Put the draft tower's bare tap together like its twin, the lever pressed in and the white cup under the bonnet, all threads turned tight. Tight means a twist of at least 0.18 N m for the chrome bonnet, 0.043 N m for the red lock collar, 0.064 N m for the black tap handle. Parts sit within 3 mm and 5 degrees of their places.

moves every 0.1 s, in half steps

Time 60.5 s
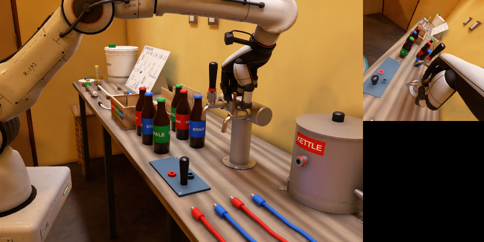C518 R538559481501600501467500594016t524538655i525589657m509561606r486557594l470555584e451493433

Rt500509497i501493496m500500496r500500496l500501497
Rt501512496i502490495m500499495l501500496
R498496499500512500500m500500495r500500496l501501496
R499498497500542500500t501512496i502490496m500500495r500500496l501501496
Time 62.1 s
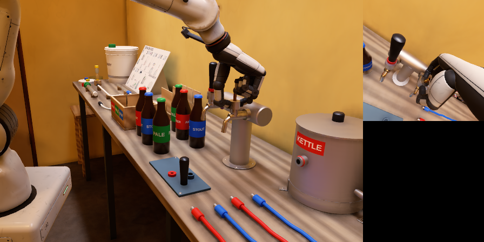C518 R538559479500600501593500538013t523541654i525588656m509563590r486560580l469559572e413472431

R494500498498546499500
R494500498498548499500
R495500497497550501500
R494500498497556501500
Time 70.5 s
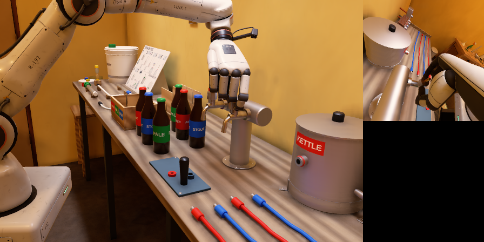C518 R536560480500600500523500403019t524538654i525591657m509564589r486559580l469559572e437488454

R498496496501422498500t500499500m500497510r500499505l501497508
R500496496501416498500i499503500m500498511r500498510l501498505
R500496496501414498500m500500509l501498508
R499496497501412498500r500499506l501499506
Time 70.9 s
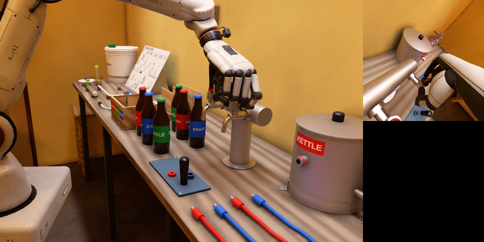C518 R537560479499600500575501434021t524537654i524597656m509561602r486557590l469556580e423477443

R499494497502416497500m500501503r500500503l501499504
R499494497502420497500m500500502r500500503l501500502
R499496497502428497500
R502496497504436498500
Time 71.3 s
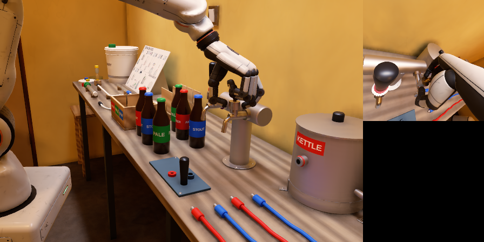C518 R537559480499600499599501488021t524537654i524597657m509562605r486557594l470556584e413472434

R502496497504444498500
R500496496504450498500
R499496497503454499500
R501496498503454499500
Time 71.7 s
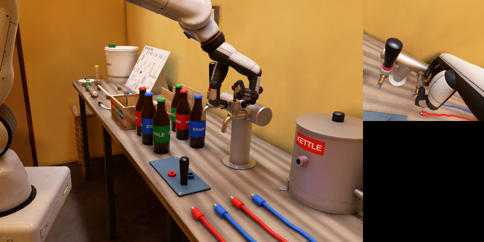C518 R538559479500600499596500528021t524537654i524597657m509562605r486557594l470556584e412472431

R501498498503454499500
R501498498503452499500
R500498500503450499500
R500498500503446499500
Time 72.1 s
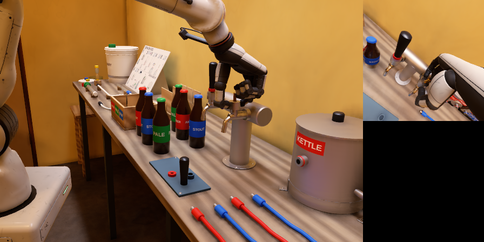C518 R538559480501600499580500560021t524537654i524597657m509562605r486557594l470556584e416473430

R500498500503444499500
R500496500502440501500
R500498500502432501500
R500498500502426501500
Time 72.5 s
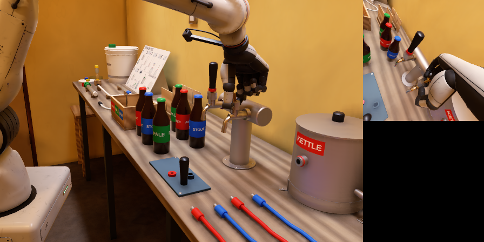C518 R538559480502600499544500590021t524537654i524597657m509562605r486557594l470556584e427477430

R498498499501420503500
R497498501501418503500t500503501i501496500
R497500501501420503500t500505500i501495500
R497500501501430503500i501495500
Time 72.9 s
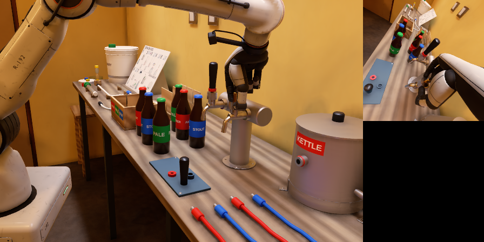C518 R538559481502600500484500599017t524539655i525593657m509562605r486557594l470556584e445488432

R497500501500460504500t499498500i500495500
R497500501500488504500t499498500i500495500
Ri500495500
Rt500502499i500499499
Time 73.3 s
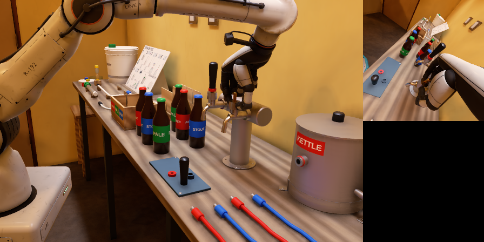C518 R538559481501600501467500594016t524537655i525588657m509561605r486557594l470556584e451493434

Rt501507498i501496498m500500498r500500498l500500498
Rt501511497i501492496m500499495r500500496l500500496
R498498499500508500500t501514495i502488494r500500496l501500496
R498498496500536500500t502516494i503486493m500500495r500500496l501501496
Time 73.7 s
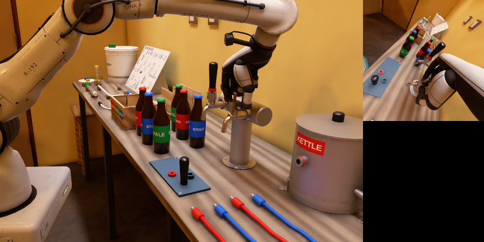C518 R538559481500600500469500595013t524540654i525587656m509561601r486557590l470556581e451493433

R498498496500562500500m500500495r500500496l501501496
R498498496501578498500t503517495i503485494m500500496r500501496
R499498494502586497500m500500496r500501496l500501497
R496498495500584496500m500500496r500501496l500501497
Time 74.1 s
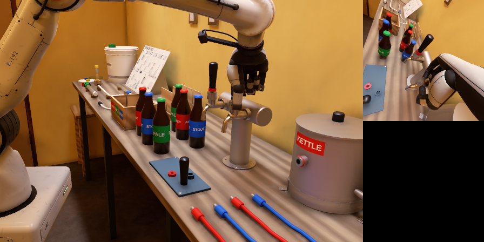C518 R538559480499600500523500597012t523541654i526587656m509561595r486557585l470557577e435481430

R496500495499578497500i502485493m500500496r499501496l500501497
R495500497499570497500m500501497r499501497l500501497
R495500497499564497500
R495500497499556497500m500502498r500502498l500501499
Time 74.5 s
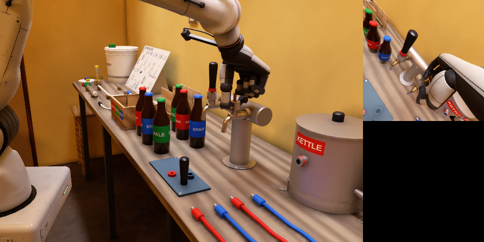C518 R538559480499600501570500571012t523541654i526587656m509562591r486558581l469559573e420474430

R495500497499552497500
R495500497498550496500
R494500498497546498500m500501499r499502499
R494500498498546499500
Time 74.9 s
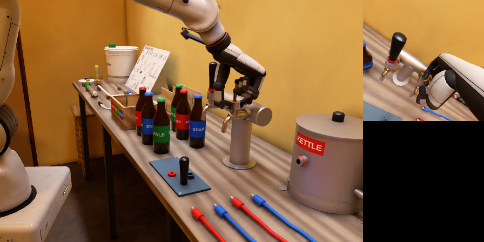C518 R538559479500600501592500539013t523541654i526587656m509564589r486560580l469559572e413472431

R494500498498546499500
R494500498498548499500
R494500498498550499500
R494500498498556499500
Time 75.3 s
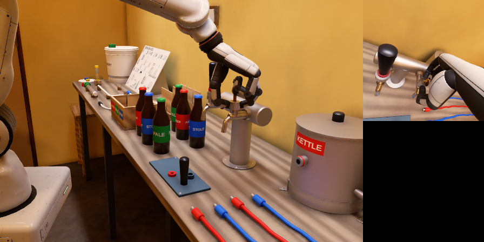C518 R538559479500600502600500504013t523542654i526588656m509564589r485561579l469559572e412472432

R494500498497566501500
R494500498497572501500
R493500500497580501500
R493500500497588501500
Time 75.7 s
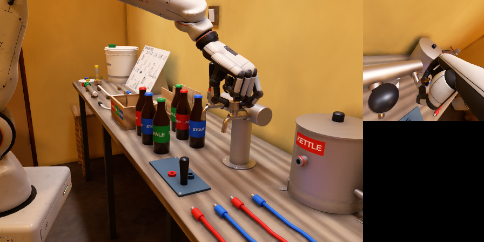C518 R537559479501600502588500452013t523542654i526588656m509564589r485561579l469559572e417474439

R494500501497590501500
R494500501499588502500t506516494
R494500501498586503500
R493500503498582503500
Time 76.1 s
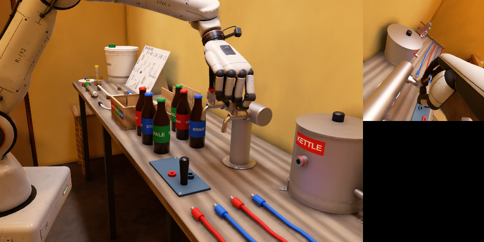C518 R536559479501600501540500408012t520542654i526587656m509564589r485561579l469559572e431483450

R500500504499574502500
R501500503500546504500t506515494
R499502502500518504500
hold
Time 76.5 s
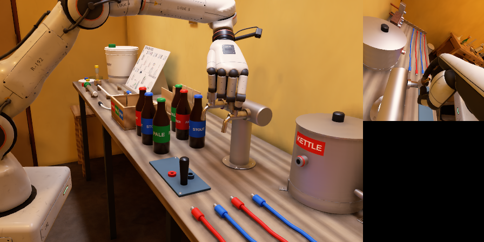C518 R536559479501600500506500400013t520542654i526588656m509564589r485561579l469559572e441492456

hold
Rt504509497i501491496
Rt500501500i500499500
Rt500499500i500501500
R497496501t500498500i500501500
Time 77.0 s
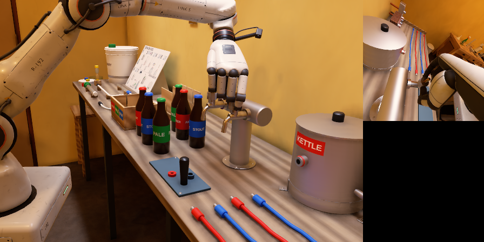C518 R536560480501600500506500400015t519541654i526590657m509564589r485561579l469559572e442492456

R497474501t500498500i500501500
R496450500t501500500i500498500
R490440496500502500500t500501500i500498499
R482450495500506500500t501499500i499503499m500499504r500499502l500499502
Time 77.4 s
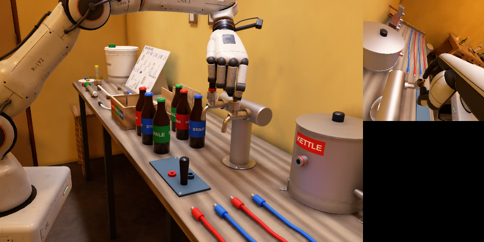C518 R535551480500600500505500400015t520540654i526589657m509564589r485561579l469559572e441492456

R453492492500514500500t502496500i498507499m500499508r500500505l500500505
R425538488500522500500t503496500i499506500m500499508r500498505l501497507
R404564487499528502500t503498500m499500509r500497509l501499504
R395570486499530502500t503505500i500497500m499499509r500497510l501497507
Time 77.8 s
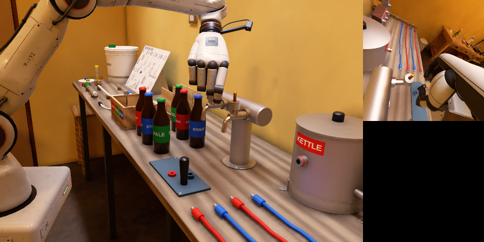C518 R521556478501600501490501401021t523537654i524596656m509563599r486558587l469557579e434485453

R392574484501532503500i500498500r500499507
R394576485501532503500t502509498i501494498m500499500r501500500l501499502
R407586486501528503500t500501500i500497500m500500501r500500501l501500501
R424598489501522503500t500502499i501495499m500500499r500500499l501501499
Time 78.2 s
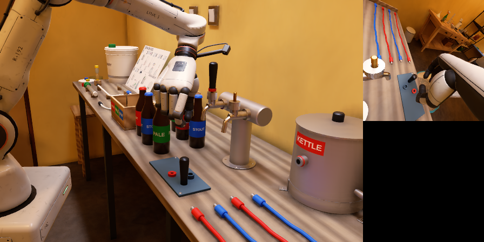C518 R500574476502600501468501405011t525545653i525591655m509561604r486557592l470555583e425480449

R449612491500516504500t500496501i500500501m500501502r500500501l501500501
R471610493501510503500t500501499i500497499m500501500
R489592495t500499501i500501501m500500502r500500501l500500501
R495564497i500501501m500500501
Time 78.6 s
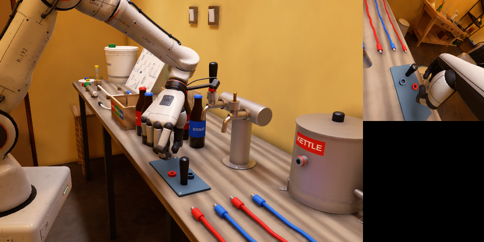C518 R492598475501600500460501408011t525543654i525590656m509562605r486557594l470555584e428482452

R499532497
R499508497
hold
R498498499500500500500
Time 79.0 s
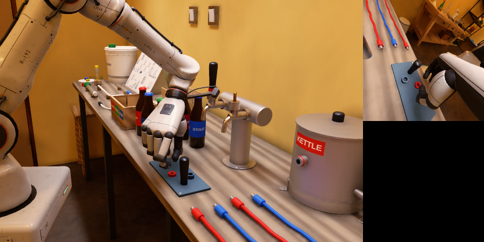C518 R492602475500600501460501408013t525542654i525591657m509562605r486557594l470555584e430484453

hold
R498502499
R498518496
R498536496
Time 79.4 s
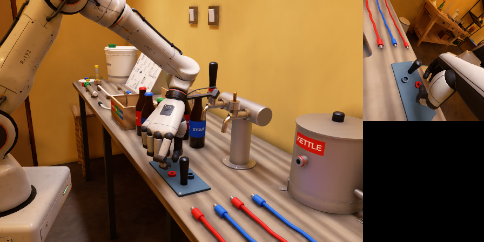C518 R492604475500600501460501408013t525542654i525591657m509562605r486557594l470555584e431484454

R499536497
R499524497t500503500i500497500
R499510497t500505500i500495500
Ri500495500
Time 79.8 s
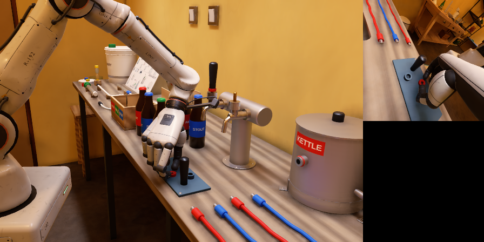C518 R492610475500600500460500408009t525545654i525589657m509562605r486557594l470555584e433486455

R498498499t500503500i501494500
Ri501494500
Rt500498500i500499499
Rt500501498i500498498m500500498r500500498l501500499
